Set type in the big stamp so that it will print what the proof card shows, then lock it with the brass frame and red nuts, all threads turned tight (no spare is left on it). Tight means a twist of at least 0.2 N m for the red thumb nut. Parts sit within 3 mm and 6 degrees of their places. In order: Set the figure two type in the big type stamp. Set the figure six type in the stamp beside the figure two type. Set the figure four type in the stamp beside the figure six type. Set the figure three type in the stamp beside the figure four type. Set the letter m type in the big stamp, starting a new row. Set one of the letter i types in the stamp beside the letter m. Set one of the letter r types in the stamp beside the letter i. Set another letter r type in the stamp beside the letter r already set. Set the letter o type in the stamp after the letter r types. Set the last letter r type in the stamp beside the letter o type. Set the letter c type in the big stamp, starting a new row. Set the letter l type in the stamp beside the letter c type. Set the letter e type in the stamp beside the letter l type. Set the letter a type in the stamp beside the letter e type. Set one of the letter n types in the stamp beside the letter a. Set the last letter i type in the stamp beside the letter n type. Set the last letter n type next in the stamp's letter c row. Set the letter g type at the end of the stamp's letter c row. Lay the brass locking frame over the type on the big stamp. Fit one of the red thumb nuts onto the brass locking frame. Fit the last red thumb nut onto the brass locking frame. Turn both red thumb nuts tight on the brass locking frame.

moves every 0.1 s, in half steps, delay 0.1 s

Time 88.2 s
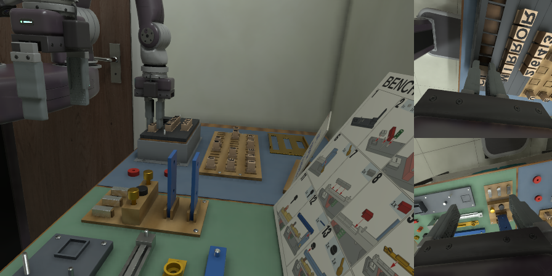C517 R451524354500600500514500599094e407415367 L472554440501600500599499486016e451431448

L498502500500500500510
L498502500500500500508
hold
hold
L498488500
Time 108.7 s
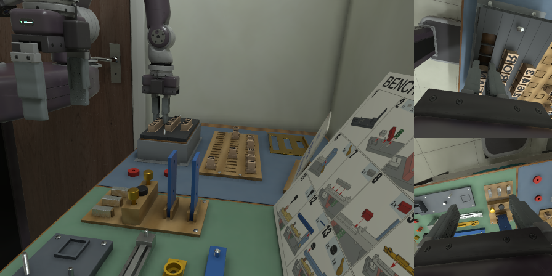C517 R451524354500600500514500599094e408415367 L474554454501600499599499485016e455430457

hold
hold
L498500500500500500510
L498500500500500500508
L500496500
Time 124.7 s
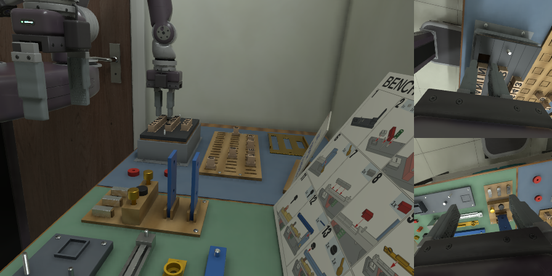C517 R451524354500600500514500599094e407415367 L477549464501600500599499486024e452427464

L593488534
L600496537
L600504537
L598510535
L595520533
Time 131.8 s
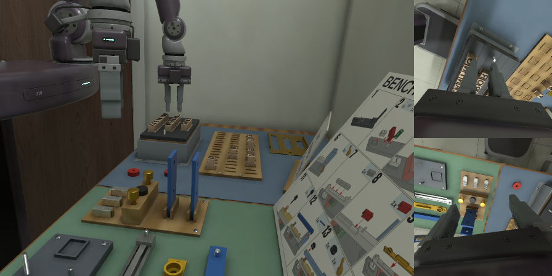C517 R468529379501600495469505595094e424419375 L486547467501600500594499535024e455427466

R556518587498456498500 L580498491500388500500
R554518587499456496500 L580498491500388500500
R554516585499454496500 L578504493500388500500
R554516585499454496500 L578510493500386500497
R556518587499456496500 L580516491500386498500
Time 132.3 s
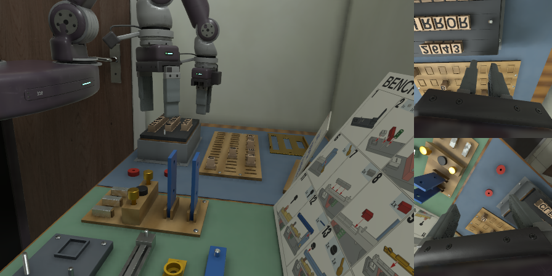C517 R483534403506600493432509573094e437427388 L509548465500600500513500599024e467436464

R556518587499456496500 L580520491500386498500
R554518585499454496500 L578522493500388498500
R554518585499454494486 L578522493500388498496
R554526584499456494500 L576522494500390498500
R549540578499458496460 L572522492500396498500
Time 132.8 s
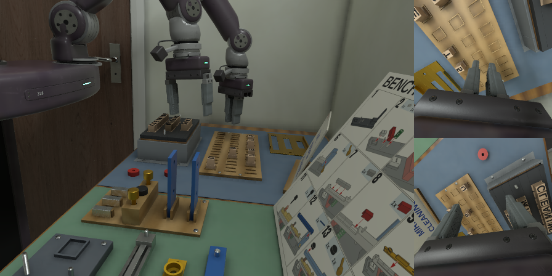C517 R499540427511599494409513539080e447439402 L531554463500600500419500558017e479450463

R539560561501466496460 L556516494500420498500
R531572546501476496466 L534510495500448498500
R520560530501484496500 L514502496500474498500
R511542519502490498500
R503520508
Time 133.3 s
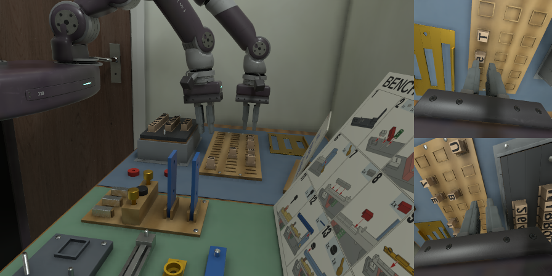C517 R507556439514599496403514519016e455455410 L540557462501600499402501518017e484458463

R498506500502498498500 L498498498
hold
hold
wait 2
R500498498
hold
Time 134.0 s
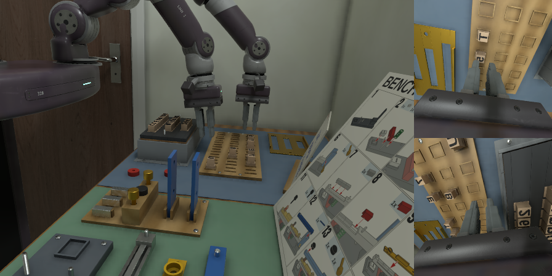C517 R507557439515599497403515518016e455455410 L540557462501600499402501518017e484458463

hold
hold
B503502500
B511507500
B523515501
B535522502
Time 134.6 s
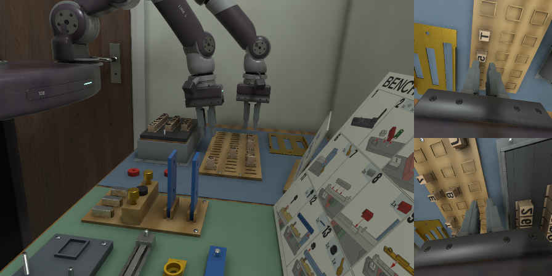C517 R510556440515599497403516518016e461456412 L543556464501600500402501518017e489458466

B543527502
B547530502
B550532502
B548530501
B542526501
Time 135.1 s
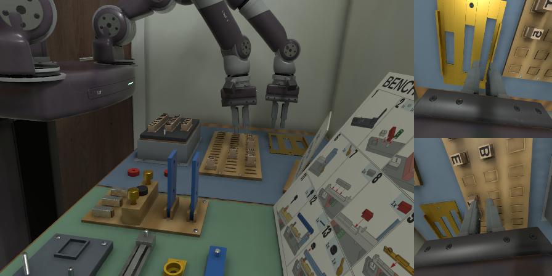C517 R538557454515599497403515517016e488455425 L570557477501600499402501517017e517458479

B533521501
B523515501
B512508501
hold
hold
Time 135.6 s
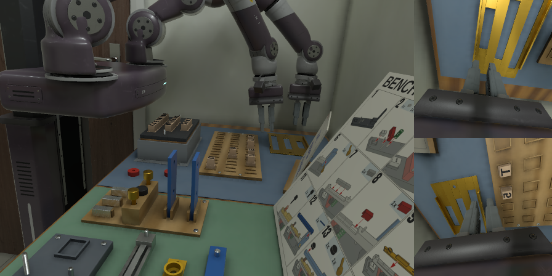C517 R552557461515599497403515517016e500455431 L585557484501600499401501517017e528457484

hold
hold
hold
hold
hold
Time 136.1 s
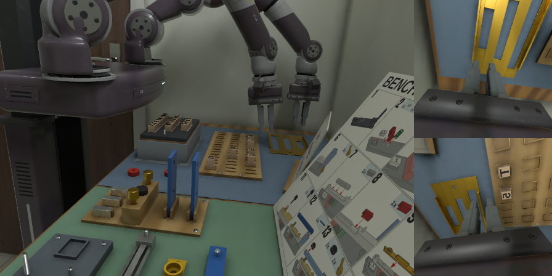C517 R552557460515599497403515517016e500455431 L584557484501600499401501517017e528458484

hold
hold
R508514497 L506508497
R515530494500498500500 L514518498
R517538494 L520530498502498500500
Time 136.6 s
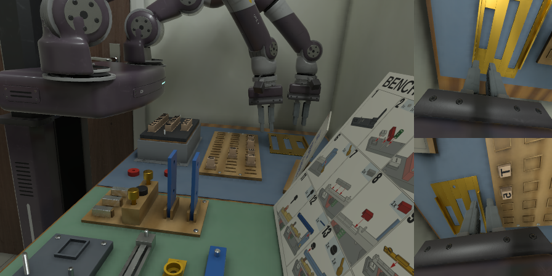C517 R553559460515599497403515517016e502459431 L585558484501600499401501517017e529461484

R512538497500498500500 L524536495
R506534497 L517534494
R502526498 L508526497
R498514496 L500520498
L498518498
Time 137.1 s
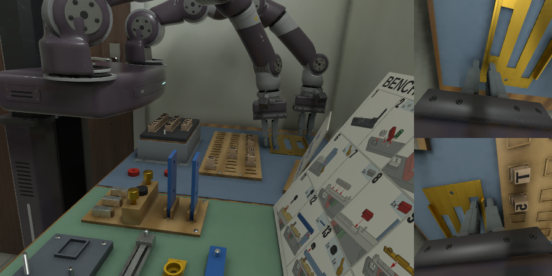C517 R556569460514599497402515515016e505466432 L590567483501600500401501516017e533470483

L498510498
hold
hold
R498498500502500500484 L498498500500500500483
hold
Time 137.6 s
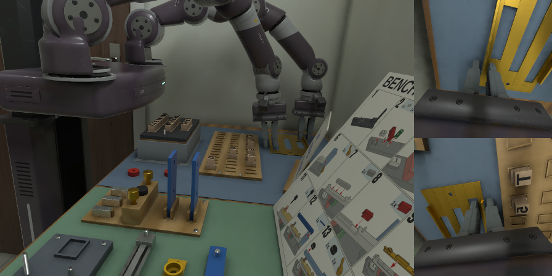C517 R556569459515599497402515515014e505466432 L590570483501600500401501516017e533472483

hold
hold
R498494498 L498494498
R498480498 L498480498
R496460499 L496458499
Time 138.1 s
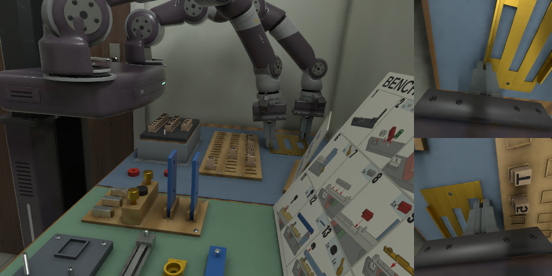C517 R556568459514599498402514516005e504465431 L590568484501600500401501516004e533470484

R482436500 L484436500
R466420502 L468420502
R448416506 L448414506
R436420508 L436422508
R444440507 L446442507
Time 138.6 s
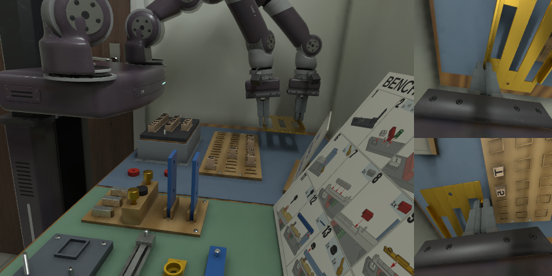C517 R545549461515599498402515516005e495447429 L580549485502600500401502516004e524450484

R462460505 L462460505
R484480500 L484480502
R496492499
hold
L498496498
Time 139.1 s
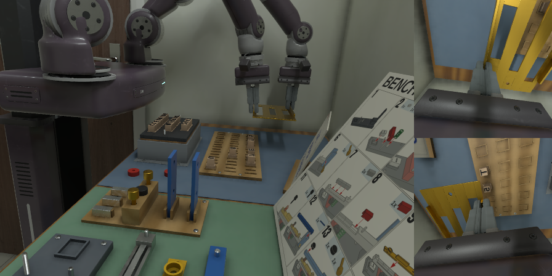C517 R541544462514599498402514516004e491443429 L575545486501600500401501516004e520444485

hold
B493496500
B482489500
B470481500
B461475500
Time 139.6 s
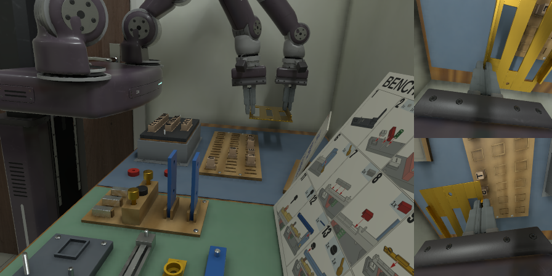C517 R534544458514599498402514516004e483442425 L568545483501600499401501516004e512444481

R489492495 B455471500
B452470500
B452470501
B456472501
B464477500
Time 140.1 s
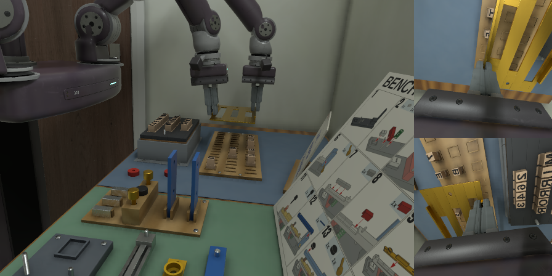C517 R505544446514599498402514516004e456443413 L539544470501600500401501516004e485444469

B473484500
B485491500
hold
hold
hold
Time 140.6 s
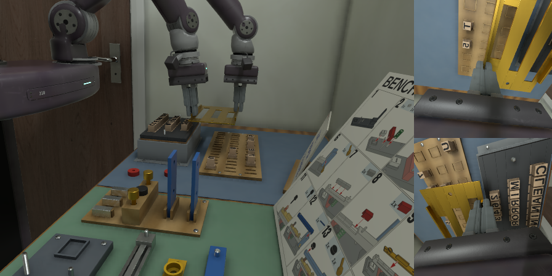C517 R497544442514599498402514516004e448443409 L532545466501600500401501516004e477445465

hold
hold
hold
hold
hold
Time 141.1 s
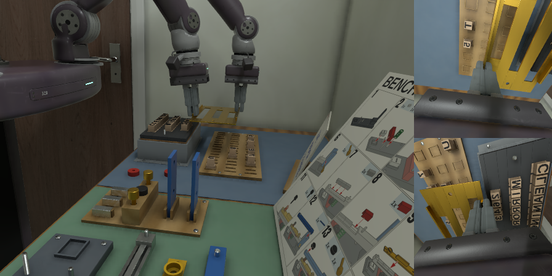C517 R497544442514599498402514516004e448442409 L531544466501600500401501516004e476444465

hold
hold
R483494496 L483494496500500498500
R465496494500500496500 L465492494500500496500
R442498491499498490500 L440490491499498492500
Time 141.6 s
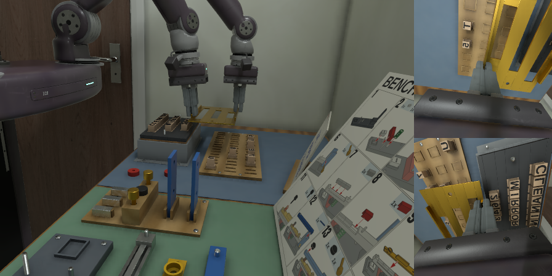C517 R494544442515599498402515516004e445441409 L528544466503600499401503516004e474441465

R422498487499498488500 L420488490499498490500
R409498485497498488500 L408486487499498490500
R409500483497496488500 L406488487499498490500
R417502484497496488500 L414490488499498492500
R430504486497498490500 L428492491499498494500
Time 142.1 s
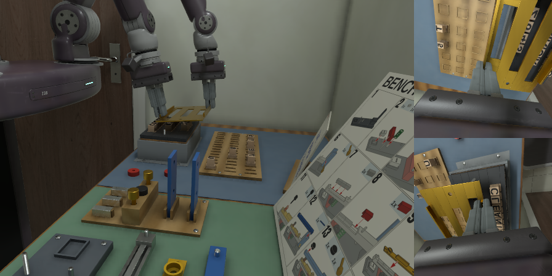C517 R472545438527596497405527514004e430434408 L505542463514599498402515514004e458428464

R453510492 L451500494500498496500
R475514495 L475508497
R489510495 L492508497
hold
hold
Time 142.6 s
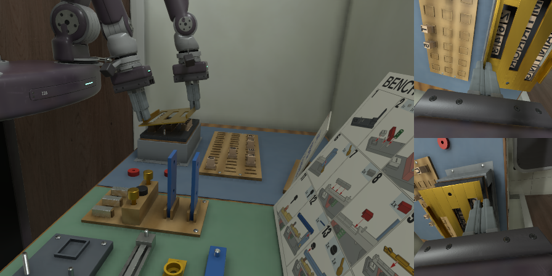C517 R465548437529596496405529513004e427434409 L499544462516599497402517514004e454427464

R498496498500500498500
hold
R498496498
hold
R498498498502500500500 L500498500502500500500
R500500498 L502498500504500501500
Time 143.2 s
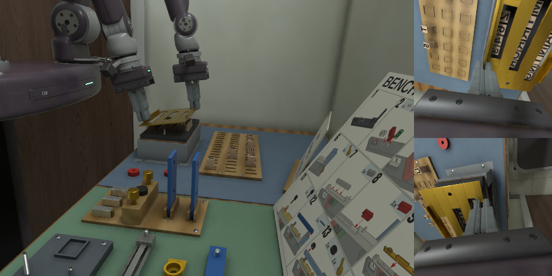C517 R465547437529596496405529513004e427434409 L499544462516599498402517514004e455427464

R500502500 L502498502
R500502500 L500498502500500498500
R500500500 L502498502
R502498498500500498500 L504498500
R501500496 L503500496
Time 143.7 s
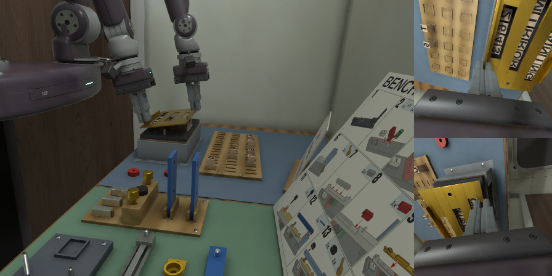C517 R466549438529596497405529513004e428435409 L499545463517599498402517514004e456428464

R499502494 L501502496
R495500495 L496500497
R492500497500500500500 L494498499500500502500
R494500499 L494500501
R496502500 L498500502500500500500
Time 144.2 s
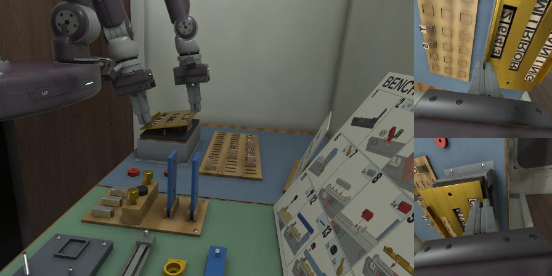C517 R466550437529596498405529513004e428436409 L499546462516599498402516514004e456428464

R500502500 L502500502
R502498498 L504498500
R501496496500500502500 L503500496501500506500
R499496494501500506500 L501502496503500508500
L500502496
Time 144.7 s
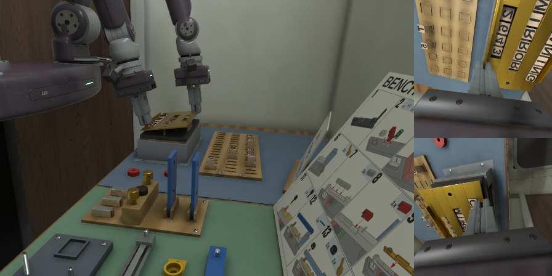C517 R466550437527596498405527513004e429436409 L500547462514599499402514514004e458430463

R496496497500500502500 L498498498500500502500
R494496501 L496496500500500502500
R494496501500500500500 L496498502
L496498502500500502500
R498496498500500502500 L498498500500500504500
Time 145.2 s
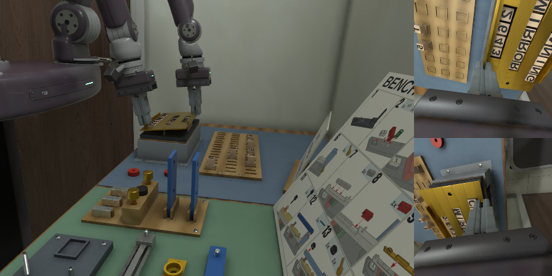C517 R466550438524597498404524513004e430435410 L499548462512599499402512514004e459430464

R498498496 L500498496
R499498494500500502500 L501498494
R501496494500500502500 L501500496500500504500
R502496498500500502500 L502500498501500506500
R500496500500500502500 L502500500501500506500
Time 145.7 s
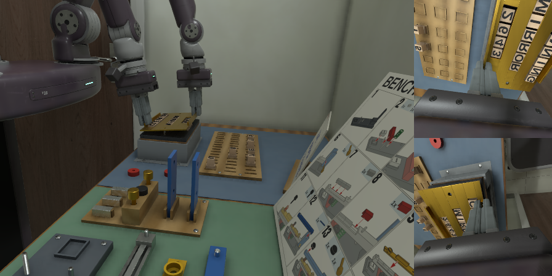C517 R466550437521598499403521513004e431435410 L500549462509600500401509514004e461431463

R500496500500500504500 L502500502500500504500
R498496500501500506500 L500502500501500506500
R498496498501502506500 L498502498501500508500
hold
R498496498500500500500 L498498498
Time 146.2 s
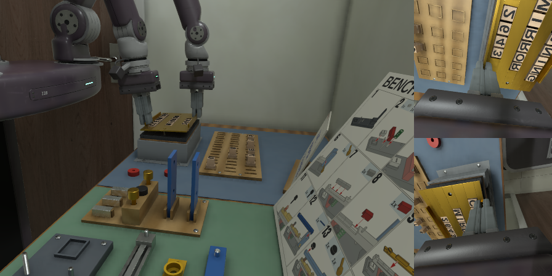C517 R466550438515599500402515514004e433435410 L500550462503600500401503514004e463433463

R498496498 L498496498
hold
hold
R498496496500500504500 L498502498503500506500
R500494496501500510500 L498508496504500514500
R501494496501502512500 L500510498502500514500
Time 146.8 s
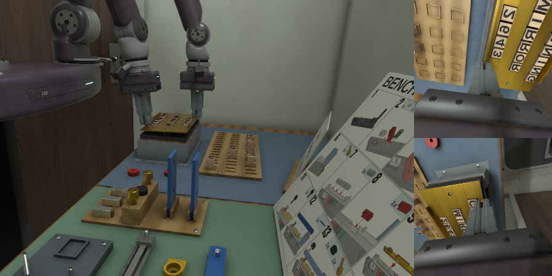C517 R466550437512599500402512514004e435434409 L500551462500600501401500514004e465435462

R500500498501502512510 L500508498501500512500
R500500498501500506509 L498502498503500508500
L498498498
hold
R498496498 L498494498498500500500
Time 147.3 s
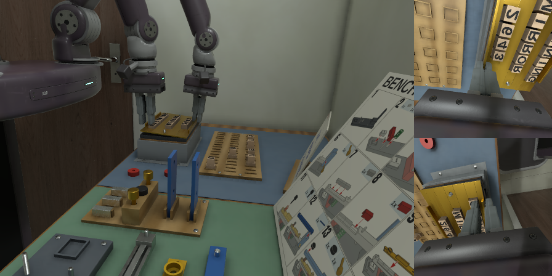C517 R466550437505600501401505514013e437435409 L500553462493600503401492514004e468437462

R498480498 L498496498498500498500
R495464493500504500503 L498496498498500496500
R488462467500520500500 L498496498497500494500
R482466440500538500504 L498496498497500494500
R476474416500554502500 L498496498498500496500
